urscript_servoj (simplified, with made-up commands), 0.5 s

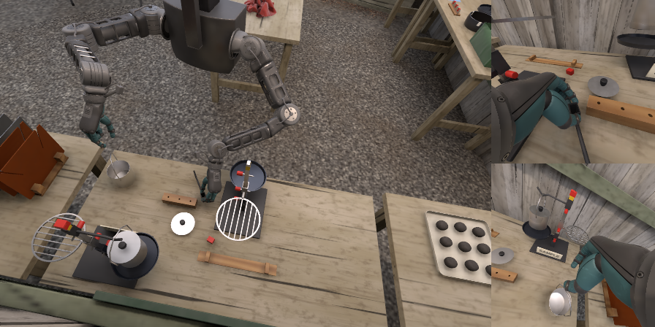R joints 95 29 -81 85 -114 77 -119, 654 -70 328, 0 12 -99, 100 -1 -1, 19, tips 15 23 124, 15 70 126, 6 43 74, -10 40 66. L joints 33 50 -52 104 14 -64 110, 605 259 42, 36 -35 -87, -69 -72 0, 22, tips 14 -29 124, 23 -66 125, 6 -66 124, -10 -41 59. Torso joints 242. Base. Camera 1004 542 1063, -52 -14 -84, -36 93 7
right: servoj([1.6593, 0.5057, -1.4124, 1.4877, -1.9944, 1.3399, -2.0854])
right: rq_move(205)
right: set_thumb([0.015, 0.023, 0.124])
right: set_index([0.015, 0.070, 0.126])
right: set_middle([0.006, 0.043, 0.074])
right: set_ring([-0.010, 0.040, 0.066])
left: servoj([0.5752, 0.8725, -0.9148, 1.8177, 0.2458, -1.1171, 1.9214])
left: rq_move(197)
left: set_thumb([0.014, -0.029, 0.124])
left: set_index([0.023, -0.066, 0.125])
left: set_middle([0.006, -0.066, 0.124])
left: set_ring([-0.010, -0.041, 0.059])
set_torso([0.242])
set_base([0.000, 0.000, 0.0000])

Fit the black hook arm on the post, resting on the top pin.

right: servoj([1.6607, 0.5054, -1.4116, 1.4874, -1.9930, 1.3415, -2.0859])
right: set_ring([-0.010, 0.040, 0.065])
left: servoj([0.6488, 0.9395, -0.8909, 1.9339, 0.3484, -1.2176, 1.8983])
left: rq_move(236)
left: set_thumb([0.017, -0.052, 0.116])
left: set_index([0.022, -0.053, 0.121])
left: set_middle([0.005, -0.056, 0.120])
left: set_ring([-0.010, -0.042, 0.056])
set_torso([0.241])
